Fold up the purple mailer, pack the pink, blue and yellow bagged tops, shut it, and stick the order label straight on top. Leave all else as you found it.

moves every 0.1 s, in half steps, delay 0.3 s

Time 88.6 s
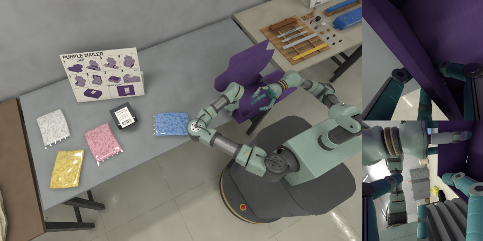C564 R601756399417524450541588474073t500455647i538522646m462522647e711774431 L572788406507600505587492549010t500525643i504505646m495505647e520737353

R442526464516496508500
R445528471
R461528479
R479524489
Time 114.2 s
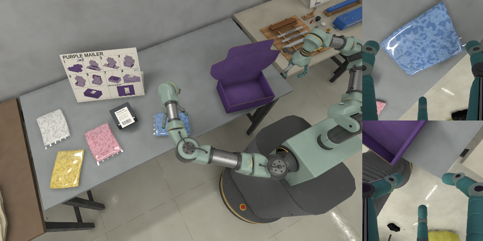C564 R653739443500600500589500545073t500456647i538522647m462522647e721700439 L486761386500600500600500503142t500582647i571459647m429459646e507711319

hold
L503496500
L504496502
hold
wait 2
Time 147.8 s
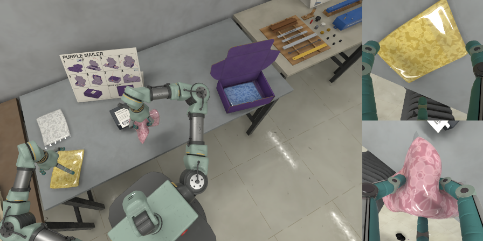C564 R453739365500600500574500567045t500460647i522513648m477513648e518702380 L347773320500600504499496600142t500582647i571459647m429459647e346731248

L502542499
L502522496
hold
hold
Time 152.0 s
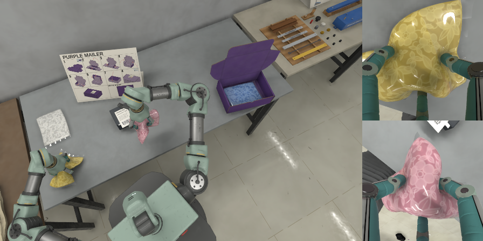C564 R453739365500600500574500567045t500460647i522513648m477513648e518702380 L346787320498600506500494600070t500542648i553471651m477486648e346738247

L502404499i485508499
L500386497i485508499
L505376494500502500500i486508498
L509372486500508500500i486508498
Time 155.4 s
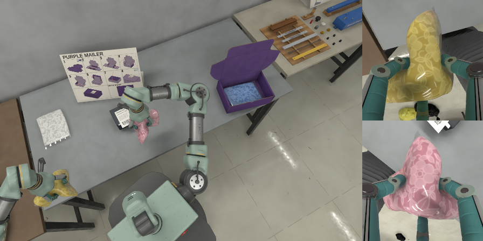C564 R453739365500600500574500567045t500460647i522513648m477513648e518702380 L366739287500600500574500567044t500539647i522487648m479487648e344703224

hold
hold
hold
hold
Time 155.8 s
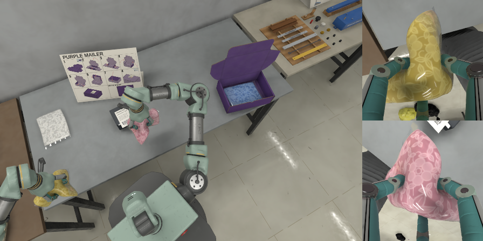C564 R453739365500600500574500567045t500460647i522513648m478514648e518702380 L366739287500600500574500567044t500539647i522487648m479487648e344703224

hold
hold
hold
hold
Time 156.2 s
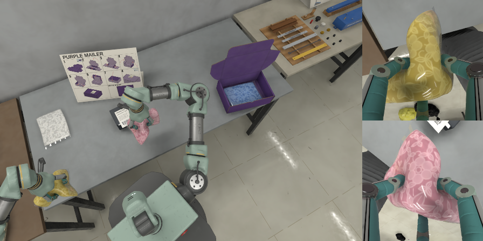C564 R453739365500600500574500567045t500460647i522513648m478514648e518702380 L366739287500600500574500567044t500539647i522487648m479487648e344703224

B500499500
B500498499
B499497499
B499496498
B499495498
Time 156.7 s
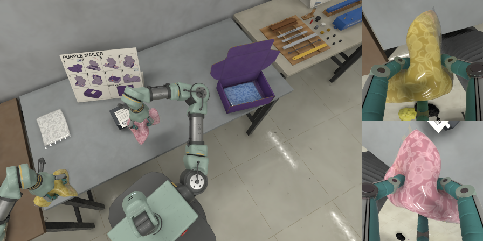C564 R453739365500600500574499567045t500460647i522513648m478514648e519702380 L366739287500600500574500567044t500539647i522487648m479487648e344703225

B498494497
B498493497
B498492497
B498492497
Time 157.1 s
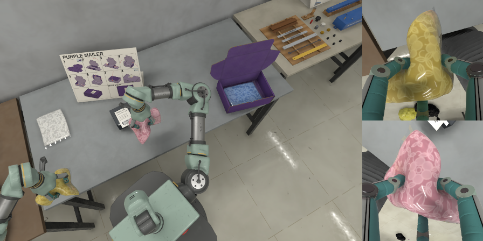C564 R455739366500600500575500567045t500460647i522513648m478514648e521702381 L368739288500600500575500566044t500539647i522487648m479487648e346703226

B498491497
B498491496
B498490496
B497490496
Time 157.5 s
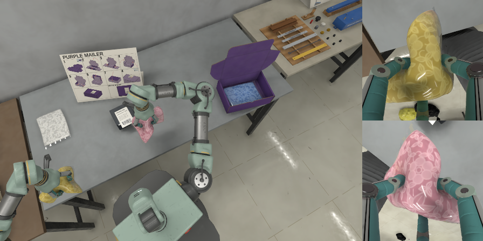C564 R460739368500600500575500566045t500460647i522513648m478514648e526702382 L371739291500600500575500566044t500539647i522487648m479487648e349703229

B497489496
B497489495
B497489495
B497490496
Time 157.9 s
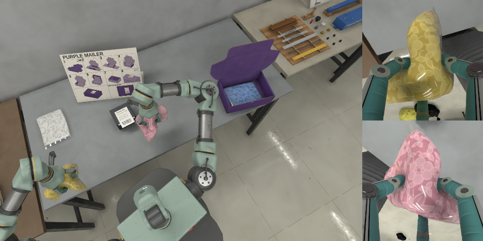C564 R465739370500600500576500565045t500460647i522513648m478514648e531702383 L376739294500600500576500565044t500539647i522487648m479487648e352703233

B498490496
B498490496
B498490496
B497490496
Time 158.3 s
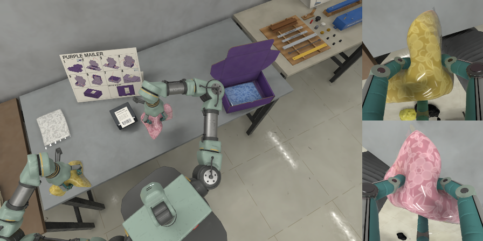C564 R471739373500600500577500564045t500460647i522513648m478514648e537702385 L381739298500600500577500564044t500539647i522487648m479487648e356703237

B497490496
B498491496
B498492497
B498493497
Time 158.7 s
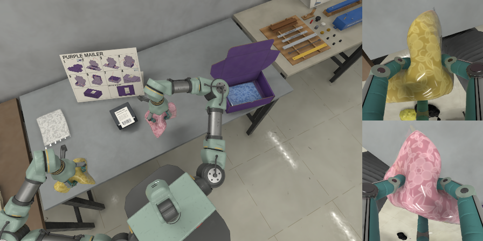C564 R476739375500600500578500563045t500460647i522513648m478514648e542702386 L385739301500600500578500563044t500539647i522487648m479487648e360703240

B499494498
B499495498
B499496498
B499497498
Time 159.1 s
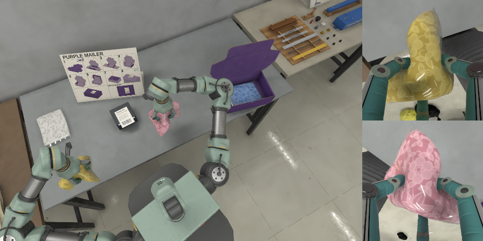C564 R480739376500600500578500562045t500460647i522513648m478514648e546702387 L388739304500600500578500562044t500539647i522487648m479487648e363703243

hold
B500499500
hold
L500498497 B499499500
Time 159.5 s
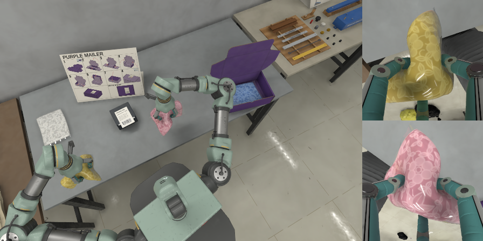C564 R482739377500600500579500562045t500460647i522513648m478514648e548702387 L390739305500600500579500562044t500539647i522487648m479487648e364703244

B499498499
B499496498
B499495498
B499495498
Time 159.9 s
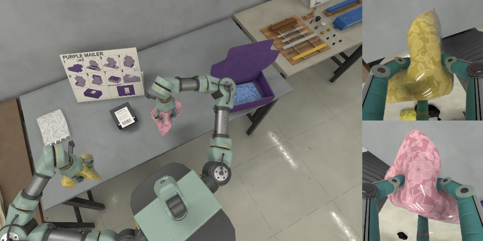C564 R482739377500600500579499562045t500460647i522513648m478514648e549702387 L390740305500600500579500562044t500539647i522487648m479487648e364703244

B499494498
B498493497
B498492497
B498491496
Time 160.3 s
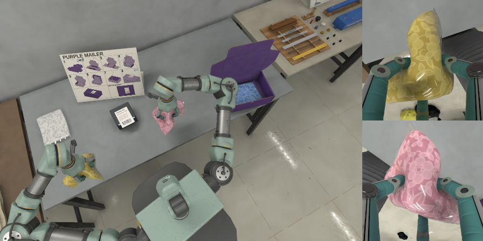C564 R485739378500600500579500561045t500460647i522513648m478514648e552702388 L393739306500600500579500561044t500539647i522487648m479487648e366703246

B498490496
B497490496
B497490496
B497490496
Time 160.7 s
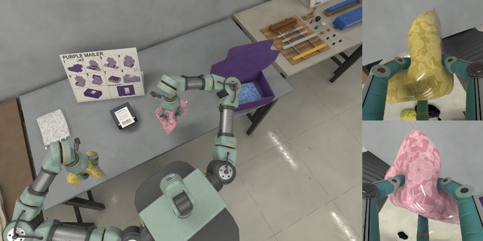C564 R489739380500600500580499561045t500460647i522513648m478514648e556702389 L396739309500600500580500560044t500539647i522487648m479487648e370703249

B498490496
B498489496
B497489495
B497489495
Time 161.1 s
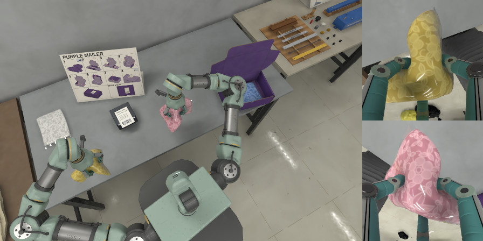C564 R495739382500600500580500560045t500460647i522513648m478514648e562702390 L401739312500600500580500560044t500539647i522487648m479487648e374703252

B497490496
B498490497
B498491496
B498492496
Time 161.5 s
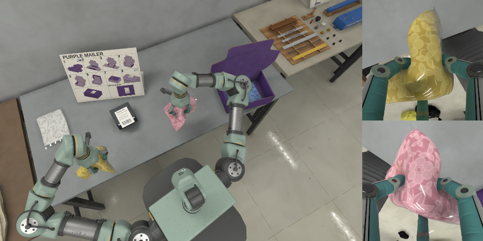C564 R501739384500600500581500559045t500460647i522513648m478514648e568702391 L406739315500600500581500558044t500539647i522487648m479487648e378703256

B498493497
B498493498
B498494497
B499495497
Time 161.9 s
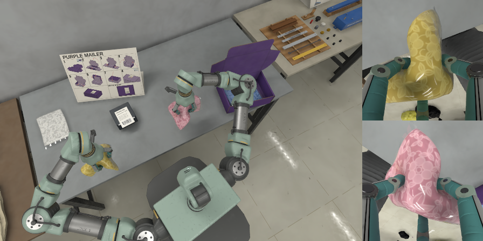C564 R506739385500600500582500558045t500460647i522513648m478514648e573702392 L410739318500600500582500558044t500539647i522487648m479487648e381703258

B499496498
B499497499
B500498500
hold
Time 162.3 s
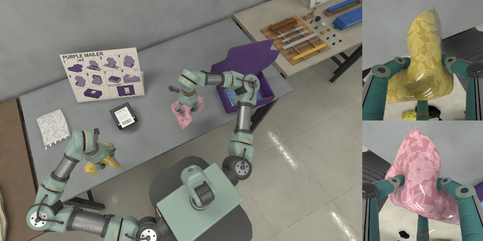C564 R509739386500600500582500557045t500460647i522513648m478514648e576702392 L413739319500600500582500557044t500539647i522487648m479487648e383703260

B500499500
B499498499
B499497499
B499496498
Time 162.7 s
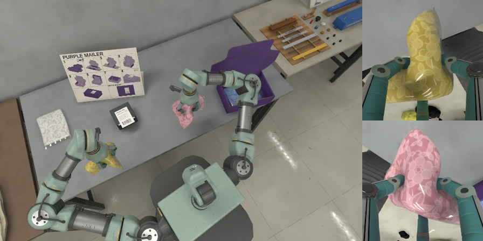C564 R510739387500600500582500557045t500460647i522513648m478514648e576702393 L413739320500600500582500557044t500539647i522487648m479487648e384703260

B499495498
B498494498
B498494497
B498493497
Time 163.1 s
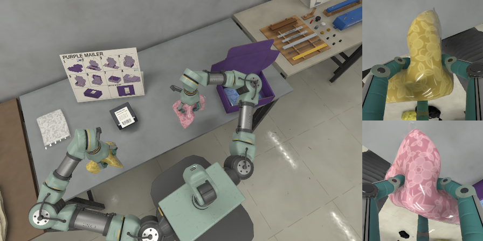C564 R511739387500600500582499557045t500460647i522513648m478514648e578702393 L415739320500600500582500557044t500539647i522487648m479487648e385703262

B498492496
B498490496
B498490496
B498490496
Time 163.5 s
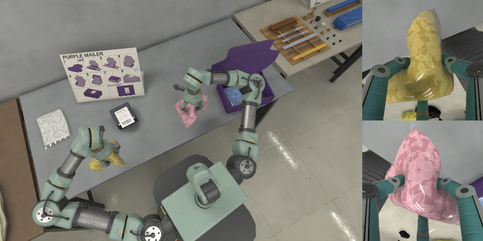C564 R515739388500600500583499556045t500460647i522513648m478514648e582702394 L418739322500600500583500556044t500539647i522487648m479487648e388703264

B497490496
B497489496
B497489496
B498489495
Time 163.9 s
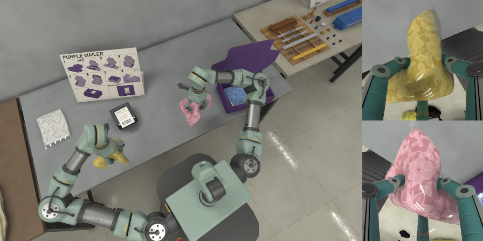C564 R521739390500600500583500555045t500460647i522513648m478514648e588702394 L423739325500600500584500555044t500539647i522487648m479487648e392703267

B497490495
B497490496
B498490496
B498491496
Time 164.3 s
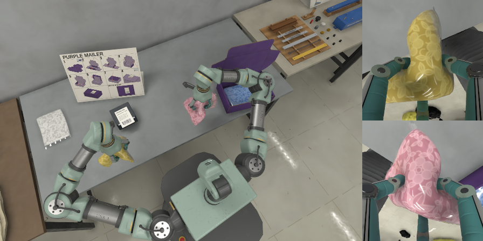C564 R527739391500600500584500554045t500460647i522513648m478514648e594702395 L428739328500600500584500554044t500539647i522487648m479487648e396703270

B498492497
B498492497
B498493497
B498494497
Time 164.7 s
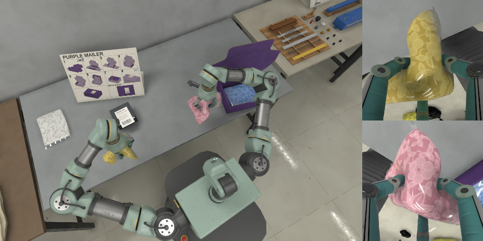C564 R532739393500600500585500553045t500460647i522513648m478514648e599702396 L433739331500600500585500553044t500539647i522487648m479487648e400703273

B499495498
B499495499
hold
B499498499
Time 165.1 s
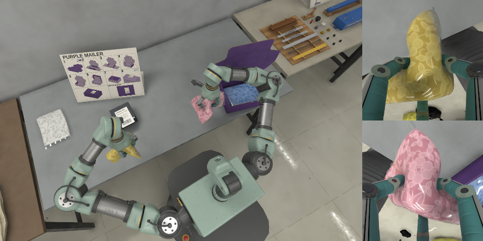C564 R536739393500600500585500552045t500460647i522513648m478514648e603702396 L436739332500600500585500552044t500539647i522487648m479487648e403703275

hold
hold
B500498499
B500496499
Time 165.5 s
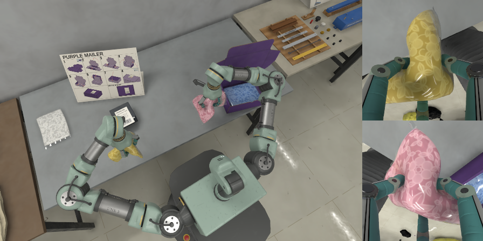C564 R537739394500600500585500552045t500460647i522513648m478514648e604702396 L437739333500600500585500552044t500539647i522487648m479487648e404703276

B499495498
B498494498
B498493497
B498491497
